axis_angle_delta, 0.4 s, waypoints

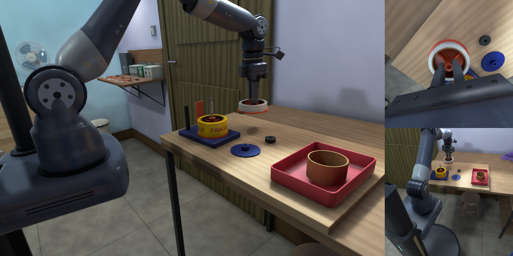R 631 41 934, 1 0 -100, -25 -97 0, 19. Base. Camera 118 -603 1134, 37 86 -34, 90 -42 -8

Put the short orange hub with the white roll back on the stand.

position: -4.5 0.5 7.9; rotation: -0.05 1.00 0.04 0.2; gripper: 0.0
base: 0.0 0.0 0.0
